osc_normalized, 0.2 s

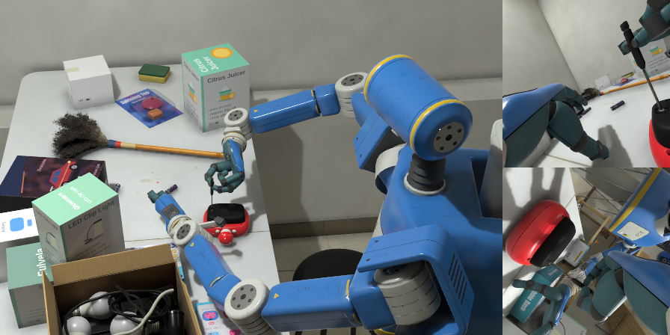R 526 -303 134, 67 72 -18, -74 67 -3, 0, tips 16 37 106, 19 54 108, 7 45 63. L 634 -289 50, 21 -62 -76, -65 49 -58, 85, tips 15 3 124, 21 -97 125, 4 -97 125. Base. Camera 262 1217 1363, 8 -79 -60, -99 -11 0

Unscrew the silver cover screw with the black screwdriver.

[-0.007, 0.001, -0.001, -0.008, -0.007, 0.219, 1.00, 0.003, -0.007, 0.003, -0.005, -0.004, -0.009, 0.000, 0.000, 0.000, 0.000, 0.000, 0.000, 0.000, 0.000, 0.000, -0.77, 0.000, 0.000, 0.000, 0.000, 0.000, 0.000, 0.000, 0.000, 0.000, 0.000, 0.000, 0.000]
